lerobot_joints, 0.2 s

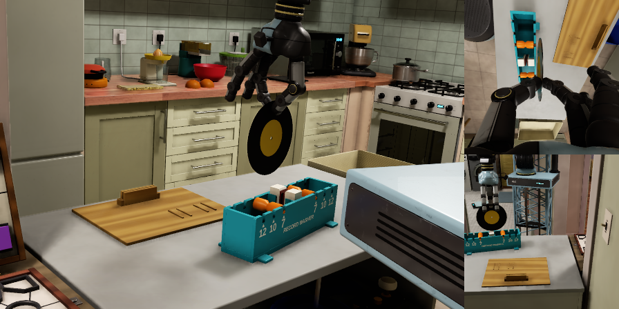R joints -10 29 -11 104 11 43 -34, 732 32 293, 10 4 -99, 89 45 10, 0, tips 0 -11 175, 30 94 176, 0 8 177, -30 94 176. Torso joints 624. Camera -338 605 486, 88 -40 -25, -40 -92 7
{"j1.pos": -10.0, "j2.pos": 28.6, "j3.pos": -10.7, "j4.pos": 103.7, "j5.pos": 10.8, "j6.pos": 43.1, "j7.pos": -33.8, "grip.pos": 0, "thumb_x.pos": 0.0, "thumb_y.pos": -11.0, "thumb_z.pos": 175.2, "index_x.pos": 30.3, "index_y.pos": 94.4, "index_z.pos": 176.1, "middle_x.pos": 0.0, "middle_y.pos": 8.1, "middle_z.pos": 177.4, "ring_x.pos": -30.3, "ring_y.pos": 94.3, "ring_z.pos": 176.2, "t1.pos": 624.2}

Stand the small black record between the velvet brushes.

{"j1.pos": -8.7, "j2.pos": 26.4, "j3.pos": -11.6, "j4.pos": 107.6, "j5.pos": 11.3, "j6.pos": 42.1, "j7.pos": -37.6, "grip.pos": 0, "thumb_x.pos": 0.0, "thumb_y.pos": 1.2, "thumb_z.pos": 169.0, "index_x.pos": 30.3, "index_y.pos": 94.0, "index_z.pos": 176.2, "middle_x.pos": 0.0, "middle_y.pos": -11.2, "middle_z.pos": 167.8, "ring_x.pos": -30.3, "ring_y.pos": 94.2, "ring_z.pos": 176.3, "t1.pos": 623.9}
